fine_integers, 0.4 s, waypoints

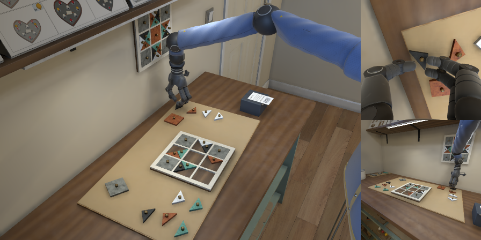R 904 -666 41, -1 0 -100, -87 48 1, 20, tips 0 -22 159, 15 21 160, -15 20 160. Base. Camera 444 765 1004, 24 -77 -58, -96 -29 -1
90450,-66557,4147,15935,-27038,-89,1996,0,-2201,15867,1517,2073,15975,-1517,2017,16006,0,0,0

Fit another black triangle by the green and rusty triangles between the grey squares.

90386,-66518,3674,15936,-27034,-48,2003,0,-2192,15869,1517,2085,15968,-1517,1998,16001,2,1,5
